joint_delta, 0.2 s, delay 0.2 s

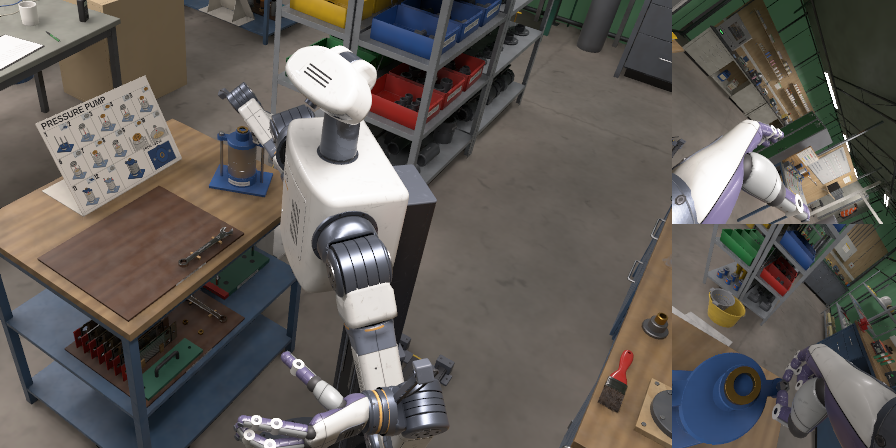R joints -18 28 76 91 -12 -106 66, 13 -741 177, -4 6 -100, -83 -56 0, 5, tips 17 32 106, 19 60 107, 6 45 63, -10 43 56, -22 41 51. L joints -9 29 88 133 98 -75 77, 291 477 592, 74 -65 16, -66 -75 3, 96, tips 15 12 123, 21 -106 124, 4 -106 125, -13 -107 122, -28 -104 102. Torso joints 903. Base. Camera 437 986 1324, -29 -72 -63, -95 29 11

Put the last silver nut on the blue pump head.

R560544501426425416611495t500502499i501495498m500500500r500499500l501500501 L500500500498500500499500 B500500500
